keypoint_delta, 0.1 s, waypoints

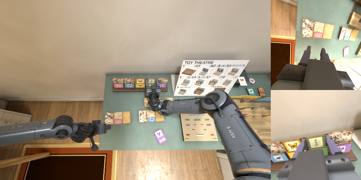R 122 793 378, 0 35 94, 100 0 0, 66. L -180 755 50, 31 94 17, 95 -31 0, 36. Base. Head 0 69. Camera 891, 0 93 36, 100 0 0

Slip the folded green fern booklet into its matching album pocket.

R500500500496500500505500500 L499500500502500500502500499 B500499500 E496500
